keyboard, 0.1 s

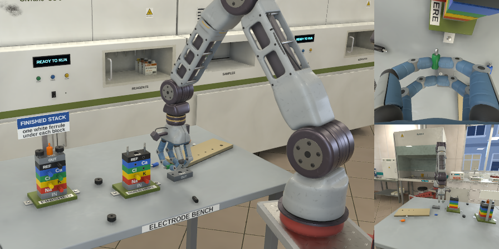R -19 645 1474, -1 100 0, -67 0 75, 6, tips 19 -13 130, 18 10 130, -18 6 130, -18 -6 130. Base. Camera 699, 1 32 95, 100 -3 0

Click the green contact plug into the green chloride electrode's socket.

> a2 r1 s14 e11 x6
